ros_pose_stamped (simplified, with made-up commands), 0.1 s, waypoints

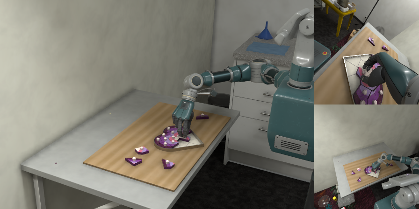R 462 -108 46, -1 0 -100, 0 100 0, 21, tips 15 29 124, 24 63 125, 7 66 125, -10 41 58, -22 40 53. Base. Camera -103 1299 849, 41 -82 -41, -89 -45 2
pose: {position: {x: 0.4624, y: -0.1083, z: 0.0457}, orientation: {x: 0.002, y: -1.000, z: 0.001, w: 0.005}}
gripper: {position: 0.0207}
thumb: {thumb_x: 0.0154, thumb_y: 0.0290, thumb_z: 0.1244}
index: {index_x: 0.0241, index_y: 0.0635, index_z: 0.1251}
middle: {middle_x: 0.0066, middle_y: 0.0659, middle_z: 0.1249}
ring: {ring_x: -0.0098, ring_y: 0.0406, ring_z: 0.0584}
little: {little_x: -0.0219, little_y: 0.0405, little_z: 0.0526}
base: {forward: 0.0000, left: 0.0000, turn_left: 0.000}

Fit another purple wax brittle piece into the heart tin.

pose: {position: {x: 0.4645, y: -0.1016, z: 0.0607}, orientation: {x: -0.003, y: -1.000, z: 0.002, w: 0.000}}
gripper: {position: 0.0211}
thumb: {thumb_x: 0.0154, thumb_y: 0.0281, thumb_z: 0.1250}
index: {index_x: 0.0244, index_y: 0.0659, index_z: 0.1250}
middle: {middle_x: 0.0066, middle_y: 0.0647, middle_z: 0.1255}
ring: {ring_x: -0.0099, ring_y: 0.0404, ring_z: 0.0620}
little: {little_x: -0.0217, little_y: 0.0397, little_z: 0.0559}
base: {forward: -0.0003, left: -0.0006, turn_left: 0.000}
